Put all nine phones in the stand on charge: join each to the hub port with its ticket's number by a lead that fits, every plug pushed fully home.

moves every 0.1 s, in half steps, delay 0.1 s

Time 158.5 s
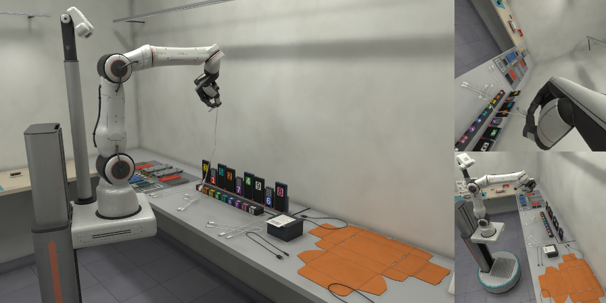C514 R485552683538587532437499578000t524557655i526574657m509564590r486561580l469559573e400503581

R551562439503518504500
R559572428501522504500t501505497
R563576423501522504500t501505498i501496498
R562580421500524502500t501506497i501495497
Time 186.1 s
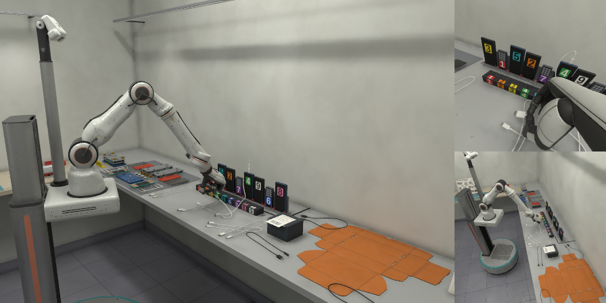C514 R472669713474593525575504566000t524556655i527574657m509563595r486559585l469558577e405530653

R539428427517488493500
R535428428515488490500t501509495i501491495m500500497r500501497l501500498
R531424430514486488500
R526422435514484486500t501510495m500501497r500501498l500501498
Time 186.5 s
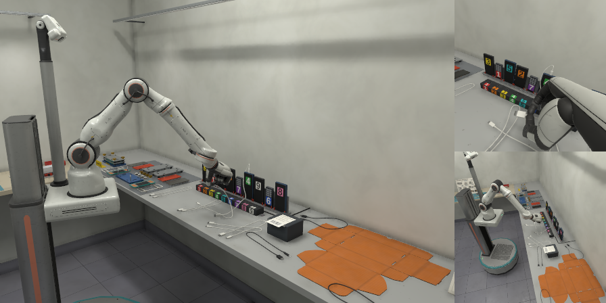C514 R480653699478591534569490571000t524556655i526574657m510563592r486560582l469558575e404526641

R521416438512482484500
R515414443509480482500r500501498l500501498
R512408447509478480500
R505408455507476481500
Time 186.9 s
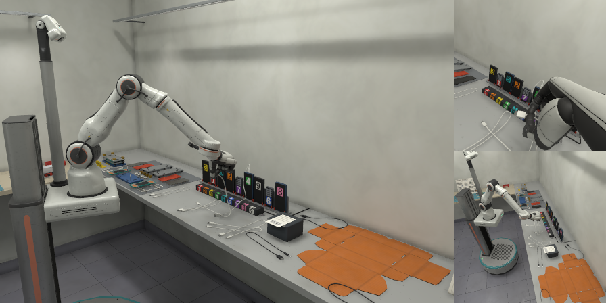C514 R485635686486591539557475579000t524556655i526574657m510564590r486561580l469560573e400522633

R502404461507474479500
R501402467504470475500
R500402474502468473500
R497400480500468474500
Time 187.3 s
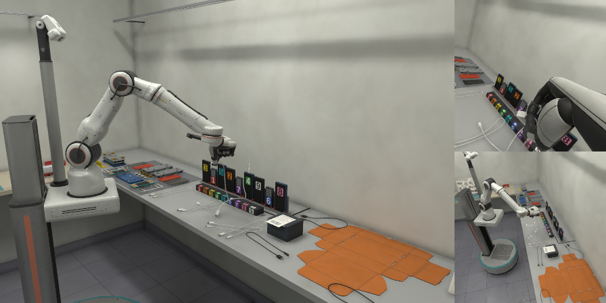C514 R487614678495591540534464587000t524556655i526574657m510564590r486561580l469560572e394518629

R496402488500468474500
R497404492498466472500
R495404495495466470500
R493406497495466470500
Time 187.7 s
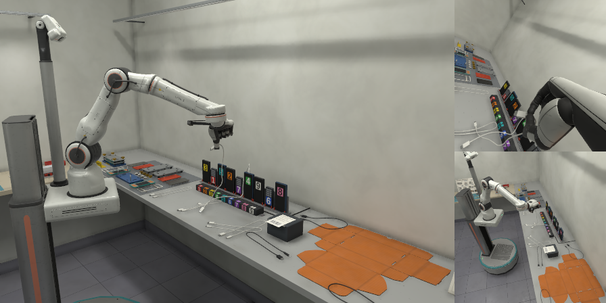C514 R487593675505592539504461592000t524556655i526574657m510564590r486561580l469560572e390515628

R494408499493464469500
R494408501491464469500
R494408501491464469500
R492410501489464469500
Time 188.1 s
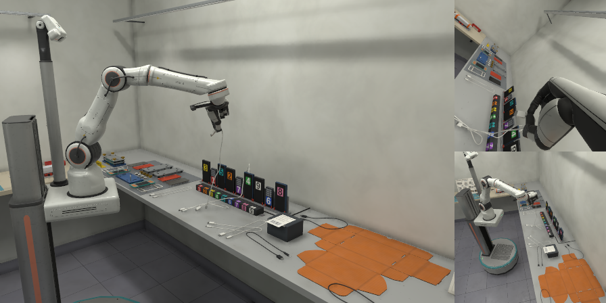C514 R487574675518592536472470591000t524556655i526574657m510564590r486561580l469560572e387514629

R492414501489466467500
R492418503489468467500
R494428503487472472500
R494442501488476478500
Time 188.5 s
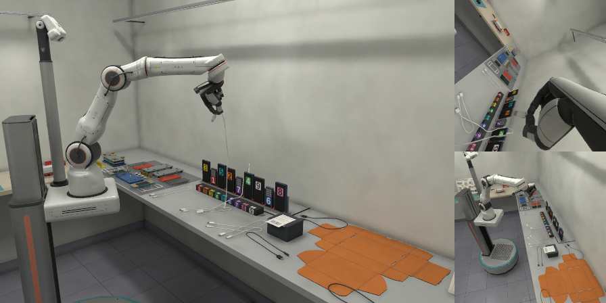C514 R486556675531589534445488582000t524556655i526574657m510564590r486561580l469560572e386513631

R494460501494484485500
R496472501496490490500
R498484500497494494500
R498492500
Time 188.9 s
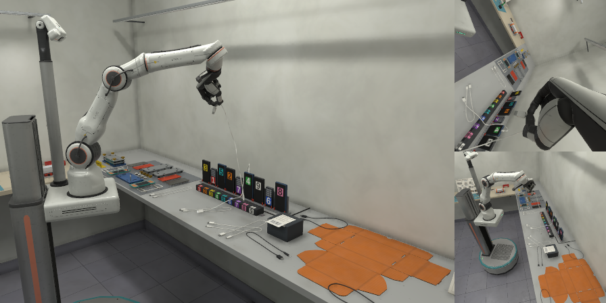C514 R486547675537587533435499576000t524556655i526574657m510564590r486561580l469560572e387513632

R498496500500498500500
hold
hold
hold
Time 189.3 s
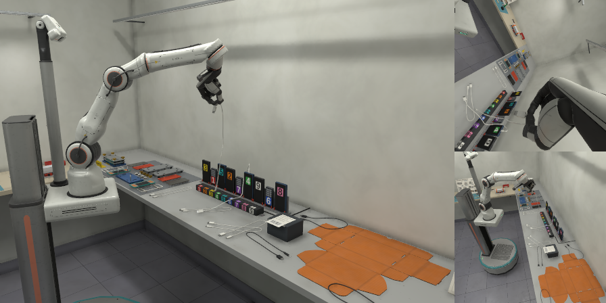C514 R487547676537587533434499575000t524556655i526574657m510564590r486561580l469560572e387514632

hold
hold
hold
hold
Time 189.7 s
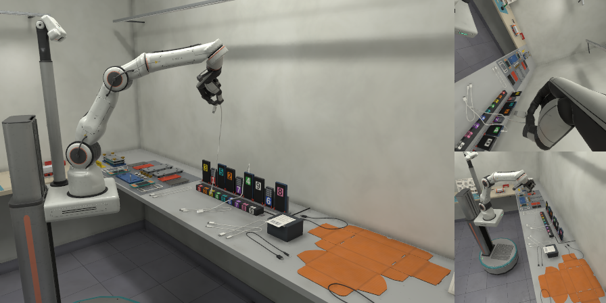C514 R486547676537587533434499575000t524556655i526574657m510564590r486561580l469560572e388514632

hold
hold
hold
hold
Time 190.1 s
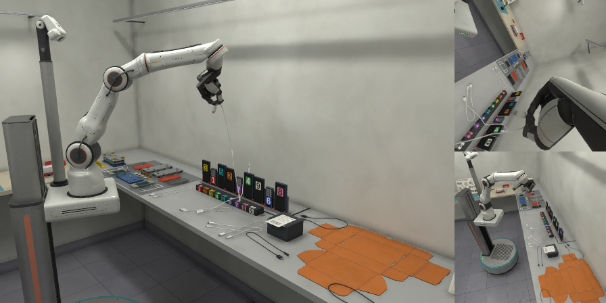C514 R486547676537587533434499575000t524556655i526574657m510564590r486561580l469560572e387514632

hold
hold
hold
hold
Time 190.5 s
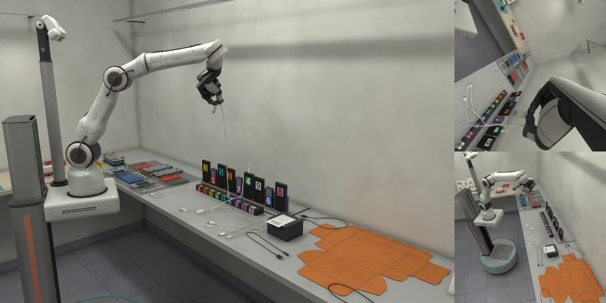C514 R486547676537587533434499575000t524556655i526574657m510564590r486561580l469560572e387514632

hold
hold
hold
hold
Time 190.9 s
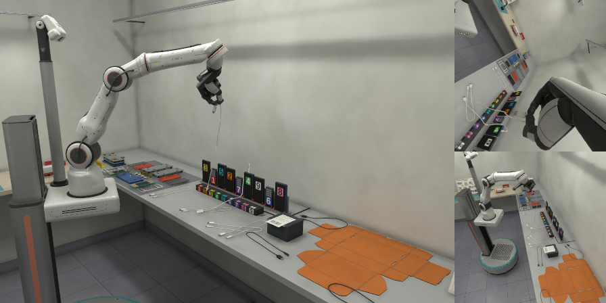C514 R486547676537587533434499575000t524556655i526574657m510564590r486561580l469560572e387514632

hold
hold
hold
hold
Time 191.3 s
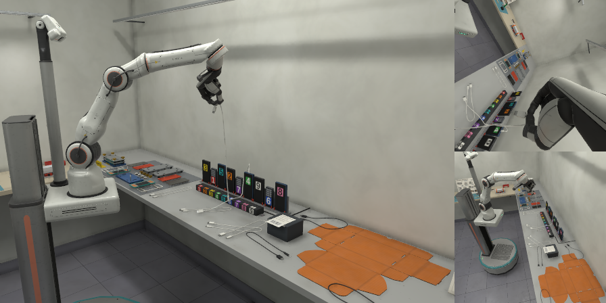C514 R486547676537587533434499575000t524556655i526574657m510564590r486561580l469560572e387514632

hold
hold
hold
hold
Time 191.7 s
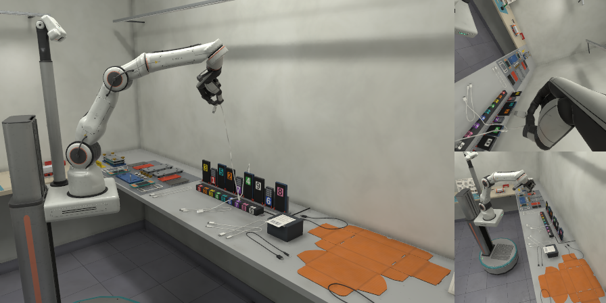C514 R486547676537587533434499575000t524556655i526574657m510564590r486561580l469560572e387514632

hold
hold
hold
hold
